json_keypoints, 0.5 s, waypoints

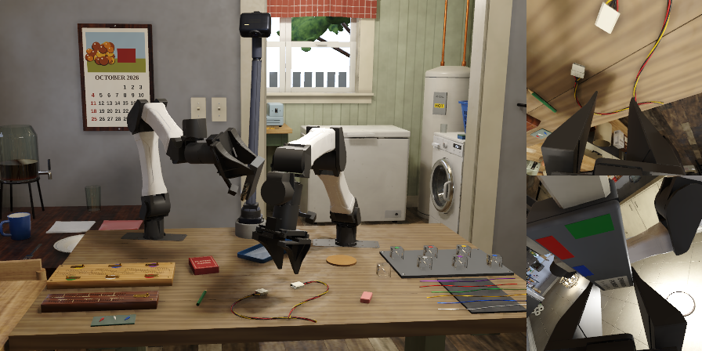R 325 51 278, 46 88 10, -83 39 40, 45. L 503 151 79, 19 -13 -97, 56 83 -1, 45. Camera 1764 222 537, -98 -10 -19, -10 99 0
{"right": {"points": [269.6, -55.1, 266.3, 351.4, 38.4, 264.8, 297.8, 63.4, 290.9]}, "left": {"points": [480.6, 167.2, 195.9, 521.0, 178.2, 78.9, 484.7, 124.3, 79.3]}}

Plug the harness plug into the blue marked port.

{"right": {"points": [189.0, -115.4, 267.2, 253.1, -20.8, 312.8, 204.3, -15.1, 336.8]}, "left": {"points": [464.5, 105.2, 163.9, 507.8, 108.1, 47.4, 462.5, 61.4, 47.6]}}
